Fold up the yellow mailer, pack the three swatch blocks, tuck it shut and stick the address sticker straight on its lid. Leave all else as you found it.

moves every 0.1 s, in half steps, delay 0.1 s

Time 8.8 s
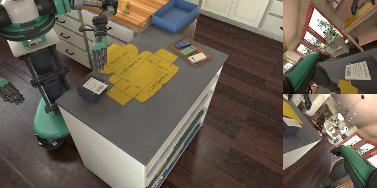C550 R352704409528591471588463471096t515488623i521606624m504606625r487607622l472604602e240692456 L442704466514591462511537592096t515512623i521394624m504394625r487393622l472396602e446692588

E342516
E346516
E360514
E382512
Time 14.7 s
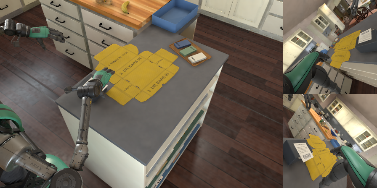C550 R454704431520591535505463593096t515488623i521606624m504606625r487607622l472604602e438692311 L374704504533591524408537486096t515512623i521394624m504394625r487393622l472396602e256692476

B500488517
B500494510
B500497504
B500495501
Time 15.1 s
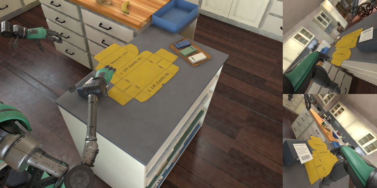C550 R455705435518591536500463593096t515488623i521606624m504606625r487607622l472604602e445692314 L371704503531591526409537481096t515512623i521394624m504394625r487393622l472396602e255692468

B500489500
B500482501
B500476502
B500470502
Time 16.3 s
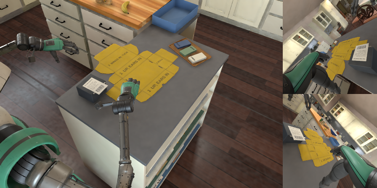C550 R486704412518591536498463593096t515488623i521606624m504606625r487607622l472604602e480692290 L401704477531591526410537478096t515512623i521394624m504394625r487393622l472396602e286692440

B501440505
B500439505
B500439505
B500440505
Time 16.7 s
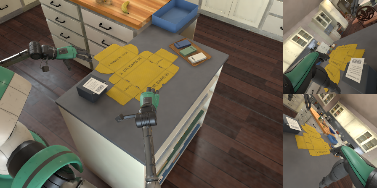C550 R506704398517591537496463593096t515488623i521606624m504606625r487607622l472604602e502692276 L420704462531591527410537477096t515512623i521394624m504394625r487393622l472396602e305692422

B500443505
B500445505
B501448504
B501452504
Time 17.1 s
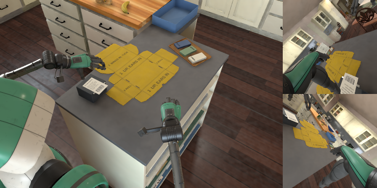C550 R526704384516591537495463593096t515488623i521606624m504606625r487607622l472604602e523692263 L439704447530591527410537476096t515512623i521394624m504394625r487393622l472396602e324692406

B500456504
B500461504
B500466503
B500472502
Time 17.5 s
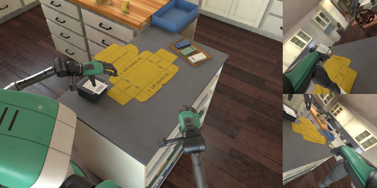C550 R541704374516591537494463593096t515488623i521606624m504606625r487607622l472604602e540692253 L453704436530591528411537475096t515512623i521394624m504394625r487393622l472396602e339692394

B500478502
B500484501
B500490501
B500495501
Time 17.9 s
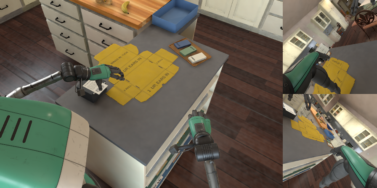C550 R549704369516591537493463593096t515488623i521606624m504606625r487607622l472604602e549692248 L461704431529591528411537474096t515512623i521394624m504394625r487393622l472396602e347692387

B499494503
B499487508
B498478515
B498469521
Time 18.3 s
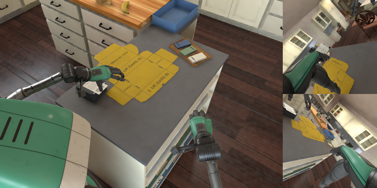C550 R550704369516591537492464593096t515488623i521606624m504606625r487607622l472604602e552692247 L461705430530591528411537473096t515512623i521394624m504394625r487393622l472396602e349692384

B497461525
B497456529
B497452532
B498449534
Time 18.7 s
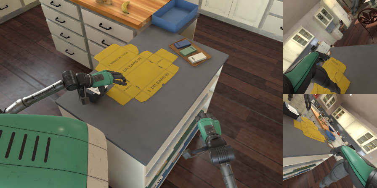C550 R558704367513591539485463592096t515488623i521606624m504606625r487607622l472604602e568692246 L464704421527591530413537466096t515512623i521394624m504394625r487393622l472396602e355692368

B497447535
B497447535
B497448534
B497451532
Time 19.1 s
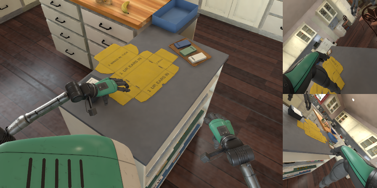C550 R568704366508591540475463590096t515488623i521606624m504606625r487607622l472604602e590692247 L469704410524591533417537457096t515512623i521394624m504394625r487393622l472396602e366692345

B497456529
B498463525
B498470520
B498478514
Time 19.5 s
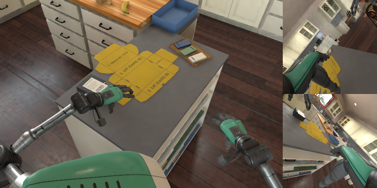C550 R577704366505591540468463587096t515488623i521606624m504606625r487607622l472604602e610692250 L475704400521591535421537450096t515512623i521394624m504394625r487393622l472396602e377692328

B499486509
hold
hold
hold
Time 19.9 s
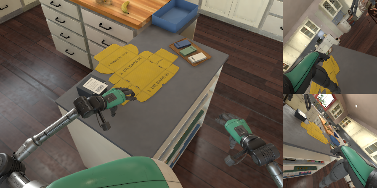C550 R580704366503591541465463586096t515488623i521606624m504606625r487607622l472604602e616692251 L477704398519591536423537448096t515512623i521394624m504394625r487393622l472396602e382692322

hold
hold
hold
B500499502
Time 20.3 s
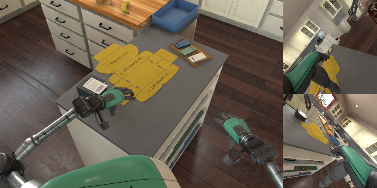C550 R579704367504591540465463586096t515488623i521606624m504606625r487607622l472604602e616692251 L476704398520591535423537448096t515512623i521394624m504394625r487393622l472396602e381692322

B501495509
B502490518
B503485527
B504480535
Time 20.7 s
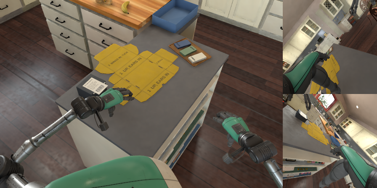C550 R577704369503591540462463585096t515488623i521606624m504606625r487607622l472604602e618692254 L474704397519591536425537446096t515512623i521394624m504394625r487393622l472396602e382692319

B505475543
B505471551
B506468558
B508465564
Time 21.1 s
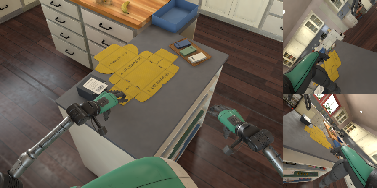C550 R574704378497591540452463580096t515488623i521606624m504606625r487607622l472604602e629692270 L467704393514591538432537437096t515512623i521394624m504394625r487393622l472396602e386692303

B509462569
B509459573
B509458576
B510456579
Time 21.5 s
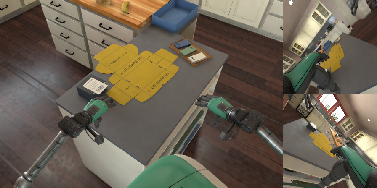C550 R564704392489591539436463568096t515488623i521606624m504606625r487607622l472604602e640692297 L457704385506591540447537424096t515512623i521394624m504394625r487393622l472396602e396692280

B510455581
B510455581
B511456580
B511456579
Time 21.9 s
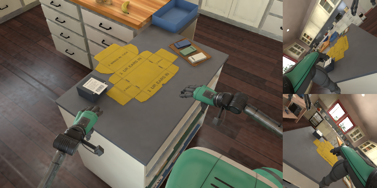C550 R550704405480591535422463550096t515488623i521606624m504606625r487607622l472604602e646692332 L448704372496591540467537413096t515512623i521394624m504394625r487393622l472396602e413692256

B510457577
B508460573
B508463568
B507465562
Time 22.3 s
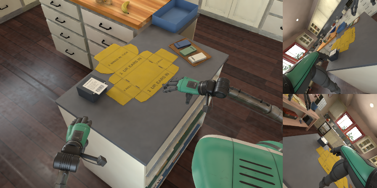C550 R533704415472591529412463531096t515488623i521606624m504606625r487607622l472604602e644692366 L441704359486591538488537408096t515512623i521394624m504394625r487393622l472396602e435692238

B507468557
B506472550
B505476542
B503481534
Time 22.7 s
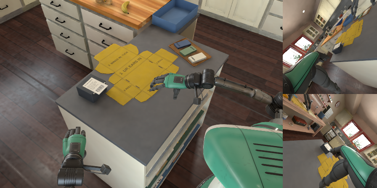C550 R520704420467591524408463515096t515488623i521606624m504606625r487607622l472604602e637692391 L439704348480591535504537407096t515512623i521394624m504394625r487393622l472396602e454692228

B502486526
B501491518
B501495509
B501496502
